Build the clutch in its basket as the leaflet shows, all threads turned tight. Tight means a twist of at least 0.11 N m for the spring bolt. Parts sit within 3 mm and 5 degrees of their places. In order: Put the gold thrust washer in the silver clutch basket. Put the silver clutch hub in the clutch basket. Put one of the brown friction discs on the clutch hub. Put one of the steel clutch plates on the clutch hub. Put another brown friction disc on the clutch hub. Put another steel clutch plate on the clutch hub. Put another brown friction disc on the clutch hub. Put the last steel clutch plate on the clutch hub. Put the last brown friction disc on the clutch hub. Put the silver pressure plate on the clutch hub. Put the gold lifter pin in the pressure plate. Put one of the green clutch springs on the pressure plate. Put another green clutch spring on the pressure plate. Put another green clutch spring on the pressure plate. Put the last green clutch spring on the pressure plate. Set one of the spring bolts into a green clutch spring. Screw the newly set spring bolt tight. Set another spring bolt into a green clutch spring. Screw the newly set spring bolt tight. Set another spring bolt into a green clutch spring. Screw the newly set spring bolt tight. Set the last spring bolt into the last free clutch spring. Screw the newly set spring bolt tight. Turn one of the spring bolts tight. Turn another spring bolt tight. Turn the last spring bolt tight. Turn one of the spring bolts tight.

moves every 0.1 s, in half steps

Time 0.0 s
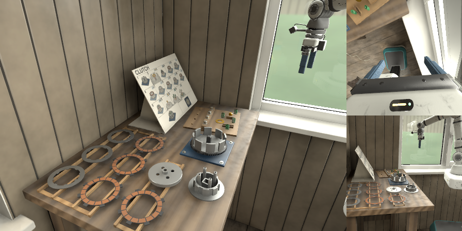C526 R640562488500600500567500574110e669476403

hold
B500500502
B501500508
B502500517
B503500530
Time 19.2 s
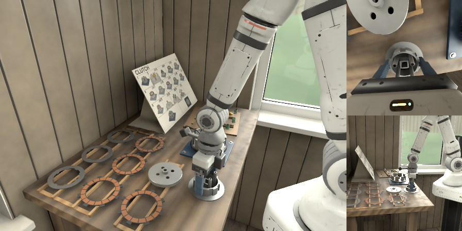C526 R526625383500600500556500583079e560482363

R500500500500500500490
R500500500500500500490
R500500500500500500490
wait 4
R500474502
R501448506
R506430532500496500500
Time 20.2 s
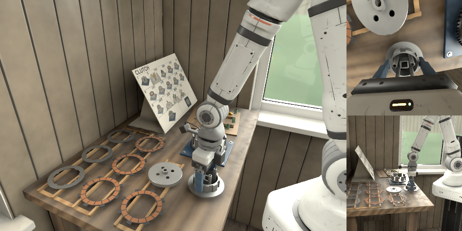C526 R526620384500600500556500583079e565480361

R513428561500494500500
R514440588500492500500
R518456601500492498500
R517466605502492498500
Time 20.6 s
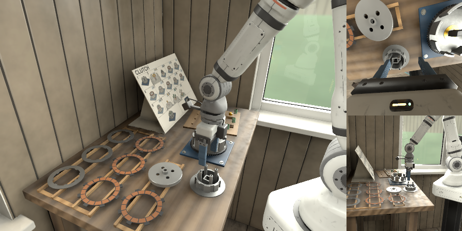C526 R528608399500600499552501585073e574477361

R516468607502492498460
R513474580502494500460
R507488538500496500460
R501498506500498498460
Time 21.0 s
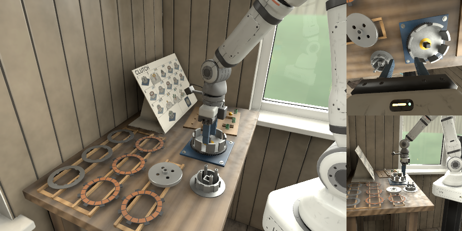C526 R531603415499600499548501588050e575478366

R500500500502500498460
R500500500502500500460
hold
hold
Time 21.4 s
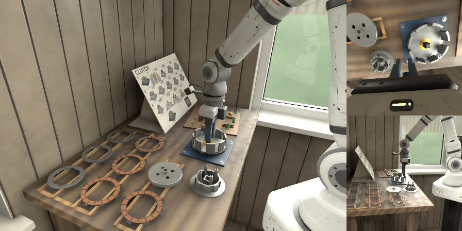C526 R531603415500600500548500588019e575478365

hold
hold
R497498475500502500520
R494496448500504500540
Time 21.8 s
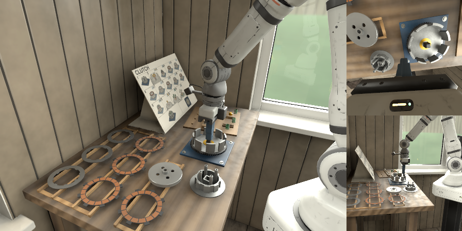C526 R531603414500600500549500587000e575478365

R491494419500508500540
R487496406500510500540
R486506400498510500540
R488518404498508500540
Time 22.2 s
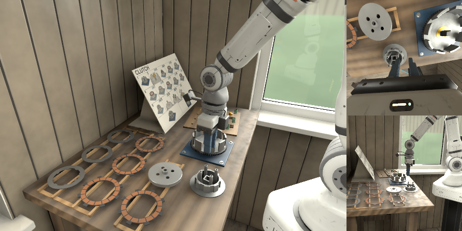C526 R528603396500600501554499584028e579476356

R492538433500506500540
R496552467500504500540
R498544491498502502540
R498522498498500502538
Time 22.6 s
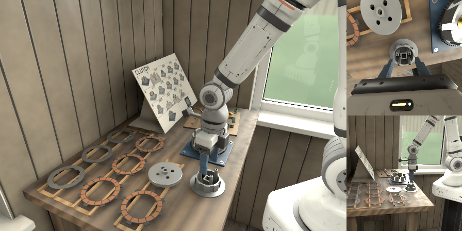C526 R527610387500600501557499583060e574477357

hold
R502500500
R500500502
hold
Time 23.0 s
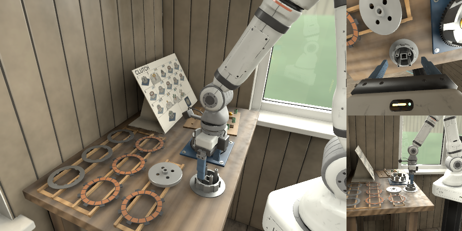C526 R527612387500600500556500583093e573477357

hold
R500518500
R500538500
R500548500
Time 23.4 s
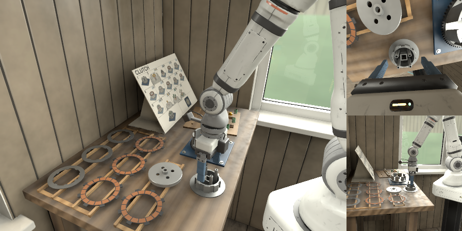C526 R528616387500600500556500583093e570478359

R498546500
R500542498
R500536498
R500520500
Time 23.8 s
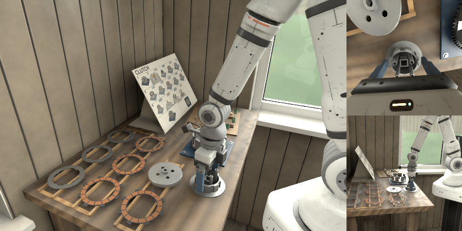C526 R527624387500600500556500583093e562481364

hold
hold
R500500500500502500460
R500500500500502500460
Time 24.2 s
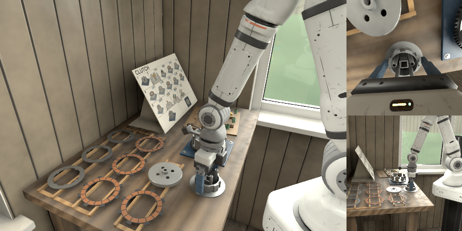C526 R527625387500600500556500583093e561482365

R500500500500500500460
R500498500500500500460
R500500500500500500460
R500500500500500500490
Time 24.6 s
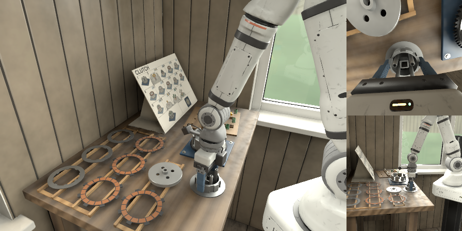C526 R527625387500600500557500582079e561482365

R500500500500500500490
R500500500500500500490
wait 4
R500474500
R501448504
R505426525500498500500
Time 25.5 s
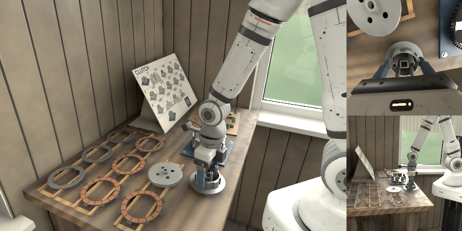C526 R527621387500600500557500582079e566480362

R509422551500494500500
R509434579500492500500
R515452594500492498500
R515464603500492498500
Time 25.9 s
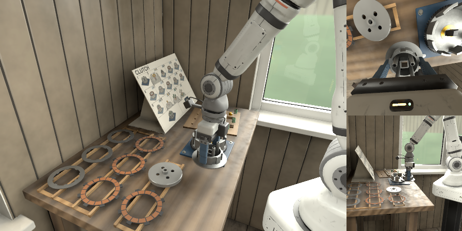C526 R529607401500600500553501585079e575477361

R515464605502490498500
R515464605502490500500
R517466605502490500500
R515478605500490500500
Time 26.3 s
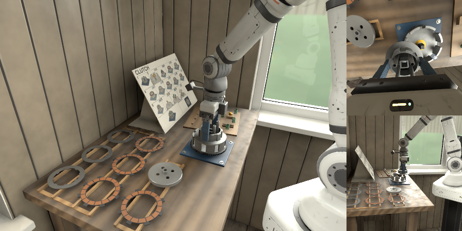C526 R532601419500600500548500588079e575479368

R514492596500492498500
R508524565500494498500
R504550531
R501544506
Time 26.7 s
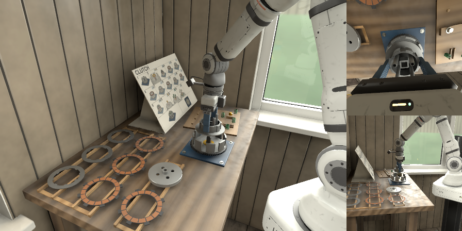C526 R534604436500600499543500590079e572483378

R500522500
hold
hold
hold
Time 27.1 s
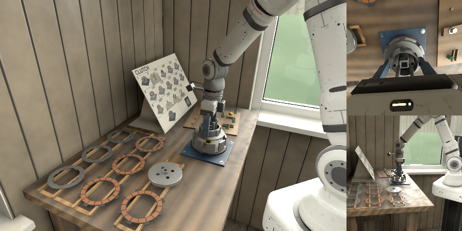C526 R534607436500600500543500590079e571483380

hold
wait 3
R500504498
R500510498
R500518498
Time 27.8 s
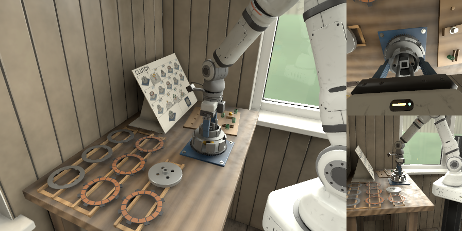C526 R534608436500600500543500590079e571484380

R500522500
R500526500
R500528502
R500530500
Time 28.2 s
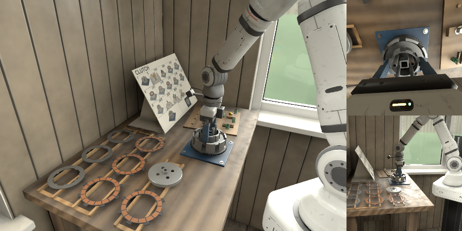C526 R534614436500600500543500590079e569486383

R500528500
R500516498
hold
hold
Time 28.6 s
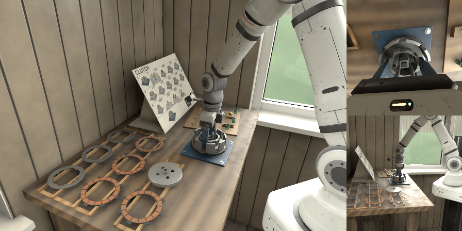C526 R534618436500600500543500590079e567487386

hold
hold
R500500500500500500510
R500500500500500500507
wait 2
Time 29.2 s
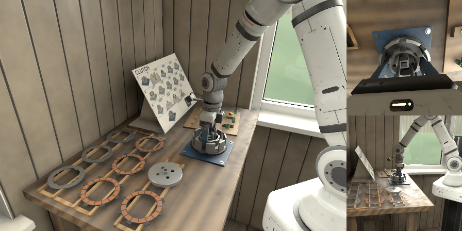C526 R534618436500600500543500590086e567487386

hold
hold
R500472500
R500440500
R498410500
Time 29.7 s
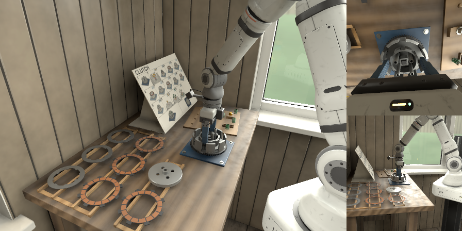C526 R534612436500600500543500590086e569485382

R490402500502500500493
R457426504
R421464507500500500486
R394502510
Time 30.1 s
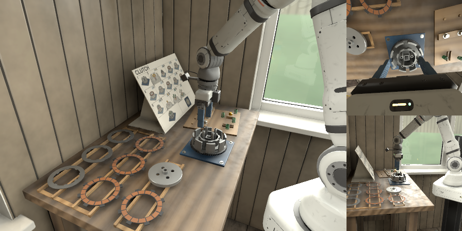C526 R526597436500600501543499590076e571482376

R386522509498500500490
R387528507
R386530509500500502493
R386530511
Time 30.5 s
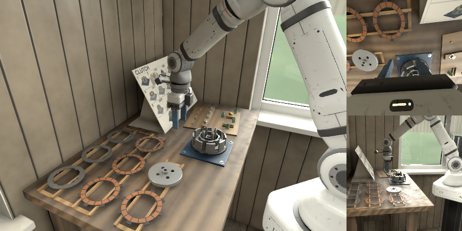C526 R503602438501600500543500590059e557490383

R388530509500500502493
R393536508
R401546508
R432560505
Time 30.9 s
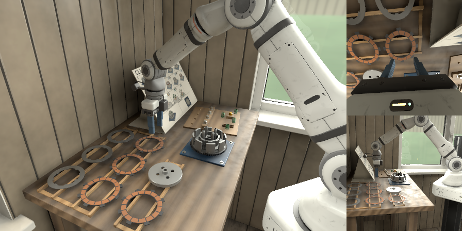C526 R481610439500600500543500590052e542502388

R465566503
R491548502
R500522502
R500504500
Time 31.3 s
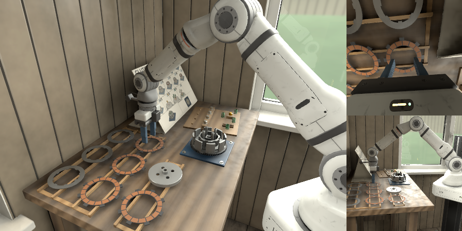C526 R477620440500600500543500590052e537508391

hold
R500500500
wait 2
R500512498
R501526496
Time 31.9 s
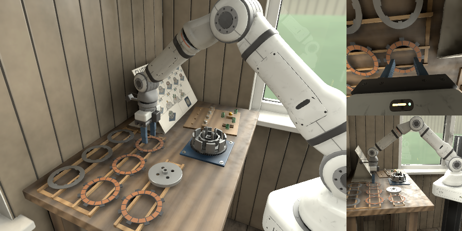C526 R477620440500600500543500590052e536508391

R501532496
R500526498502500500512
R500514500
R500504500500500500500
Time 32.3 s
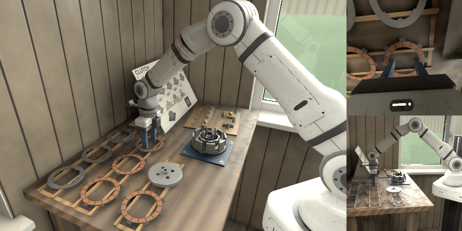C526 R477626439500600501543500590052e535510392

hold
hold
hold
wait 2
R506472499
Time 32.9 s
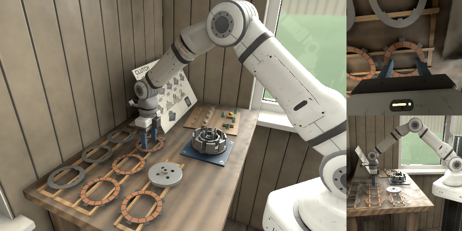C526 R477626439500600500543500590061e535510392

R516444499
R545426496
R576430494
R597438494
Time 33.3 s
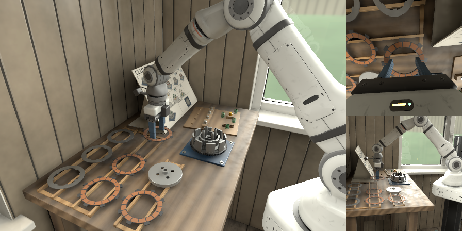C526 R488612439499600500543500590061e543501388

R605444491
R607448492
R607448492
R607448492
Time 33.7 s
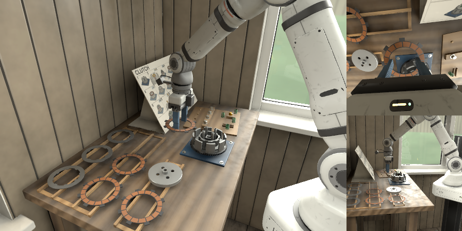C526 R507602438499600500543500590061e559489382

R607448492
R607450494
R603462493
R578514494
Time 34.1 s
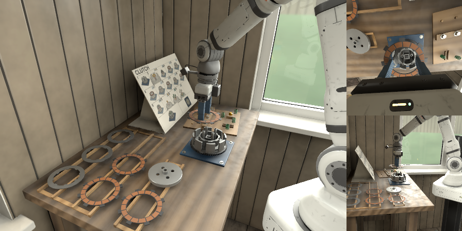C526 R530592436499600500543500590061e573481373

R547568497
R518594501
R504582501
R500552498
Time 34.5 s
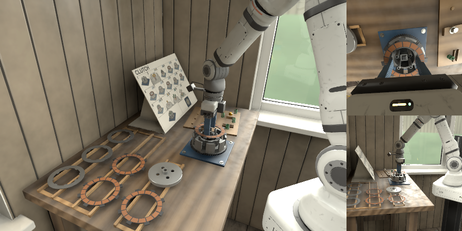C526 R534609436500600500543500590061e571483380

R500524500
hold
hold
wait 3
R500506500
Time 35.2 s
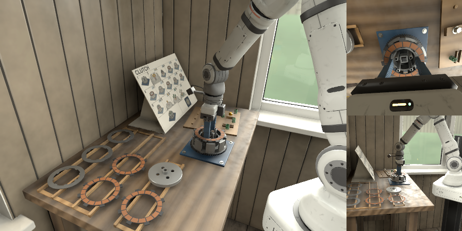C526 R534611436500600500543500590061e570484381

R500512500
hold
hold
hold
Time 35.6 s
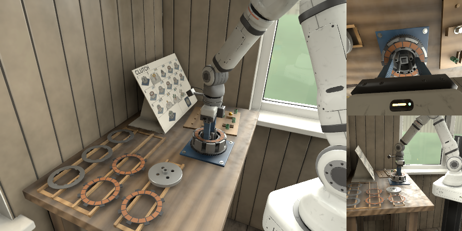C526 R534612436500600500543500590061e570485382

hold
R500500500500502500490
hold
hold
R500500500500500500495
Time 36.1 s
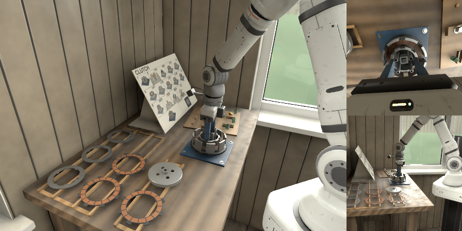C526 R534612436500600500544500590051e570485382

hold
hold
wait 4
R500474500
R498446500
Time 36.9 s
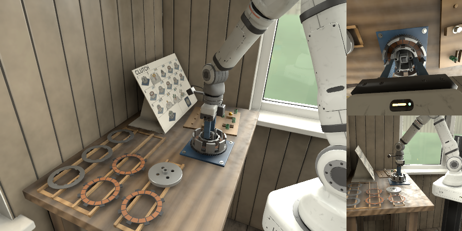C526 R534611436500600500544500590052e570485381

R488420498
R472416499
R439444501
R410484501
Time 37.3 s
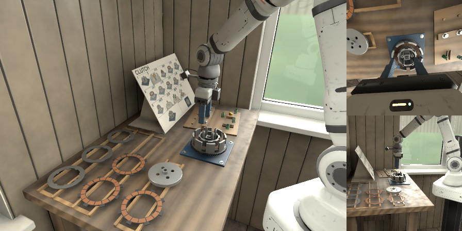C526 R526596436500600500544500590052e572481374

R392512500
R388518501500498500497
R389518503
R391520508
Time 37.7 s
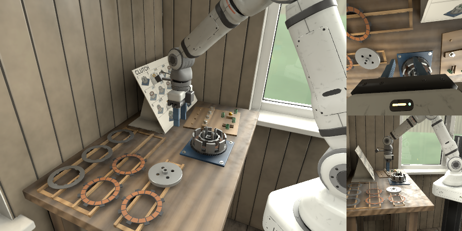C526 R503599436500600500543500590049e560487380

R391520514
R393518518
R394518525
R393520529
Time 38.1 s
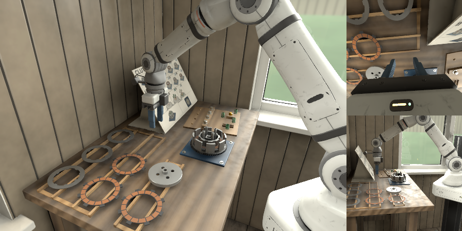C526 R481603440500600500543500590049e546497386

R396518535
R399518540500500500497
R400518544
R400520544
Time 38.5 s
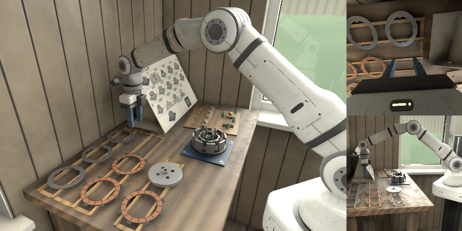C526 R461607447501600500543500590046e532514393

R404528545
R413538542
R439554529
R469560514502500502500
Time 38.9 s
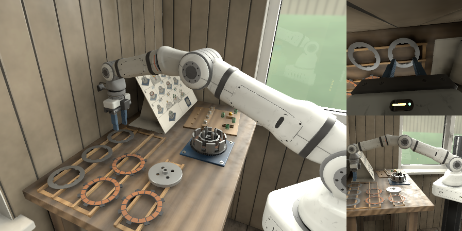C526 R446617454501600500543500590046e520538400

R491542504
R498518502
R500504502
hold
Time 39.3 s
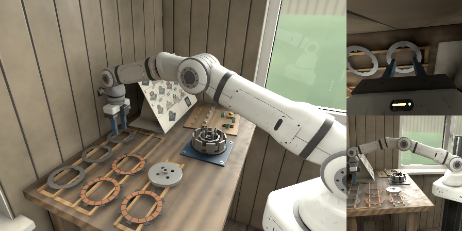C526 R445621454500600500543500590046e519542400

hold
hold
hold
R502512498
R502522498
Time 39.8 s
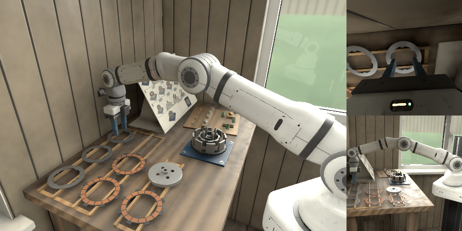C526 R445622454500600500543500590046e519542400

R502528498
R500522500500500500513
R500514500
hold
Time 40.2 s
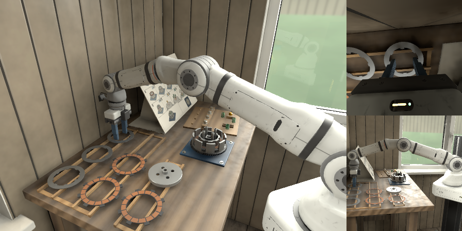C526 R445626454500600500543500590052e518544401

hold
hold
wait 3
R505472497
R516446493
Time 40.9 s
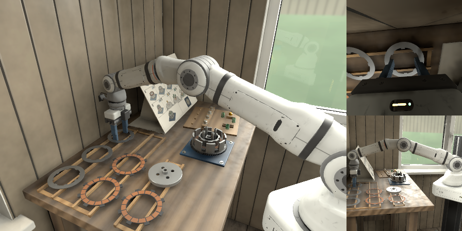C526 R445625454500600500543500590056e518543400

R543432480
R573442467
R594452457
R600460454
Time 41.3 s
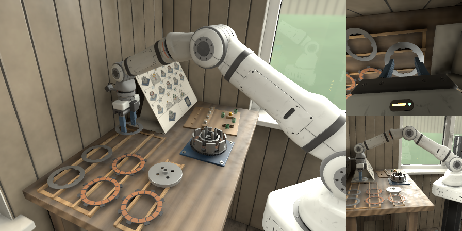C526 R458613449500600501543500590056e528520395

R602466454
R604468457
R605466461
R606466467
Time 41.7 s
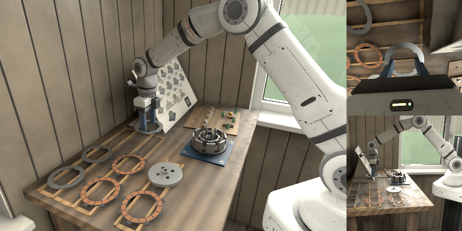C526 R479606440500600501543500590056e542501388

R608466476
R610466480
R611466484
R610466490
